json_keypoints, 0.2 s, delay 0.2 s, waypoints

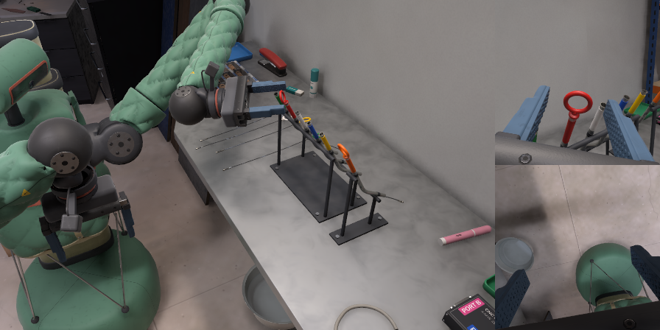R 631 116 136, 0 0 -100, 0 -100 0, 110. L 516 554 245, 56 81 15, 82 -51 -27, 60. Camera 1206 146 710, -70 33 -63, 45 89 -3
{"right": {"points": [630.9, 116.0, 255.6, 630.7, 180.6, 135.4, 630.7, 50.6, 135.8]}, "left": {"points": [448.9, 456.9, 226.5, 548.8, 534.0, 234.3, 483.8, 574.9, 255.4]}}

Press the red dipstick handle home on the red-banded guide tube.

{"right": {"points": [630.9, 115.6, 256.2, 630.8, 180.4, 136.1, 630.8, 50.4, 136.3]}, "left": {"points": [430.2, 428.7, 226.0, 532.9, 504.1, 232.4, 462.7, 548.4, 255.6]}}
